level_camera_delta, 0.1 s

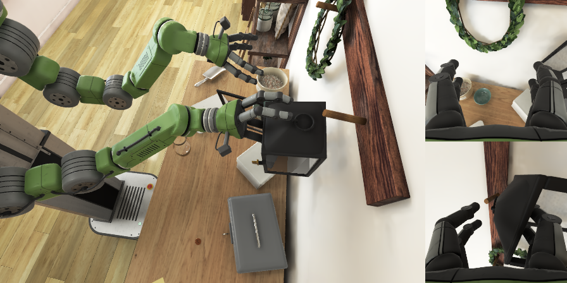R 138 377 245, 94 -28 -19, 27 96 -5, 65, tips 18 -36 147, 18 45 147, -18 38 146, -18 -37 147. L 105 454 517, 94 35 1, 1 0 -100, 126, tips 18 74 147, 18 -74 147, -18 -74 147, -18 74 147. Camera 874, -4 89 46, 100 4 0

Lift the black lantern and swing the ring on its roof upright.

R498499500500500500487t500500500i500486500m500491499r500500500 L500496499500500502500
